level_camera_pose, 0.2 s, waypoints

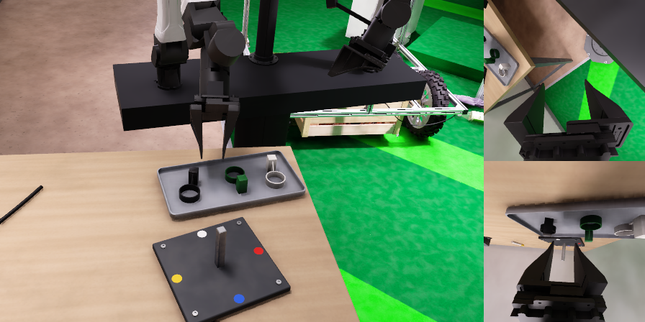R -20 534 722, 4 66 -75, 100 1 6, 38. L 254 476 1000, -38 91 -17, 36 32 88, 75. Camera 597, 4 61 79, 100 -7 0
R495634430504566425600501506038 L563619500462591483536532588075

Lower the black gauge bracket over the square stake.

R491634432498566425600501498038
